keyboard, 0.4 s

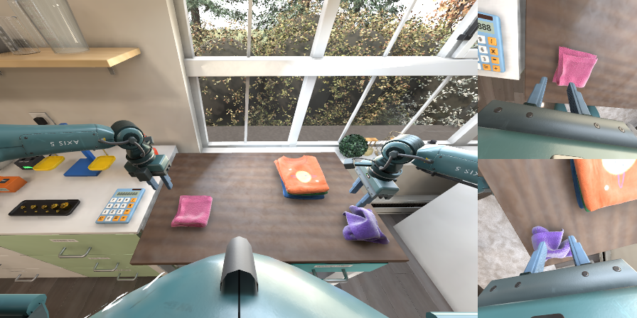R 396 457 301, -1 100 0, 8 0 100, 43. L -262 438 335, 10 100 -1, 99 -10 -3, 41. Base. Head 0 43. Camera 1381, 0 68 73, 100 0 0

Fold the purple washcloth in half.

R> d23 f48 w2 e11 x6
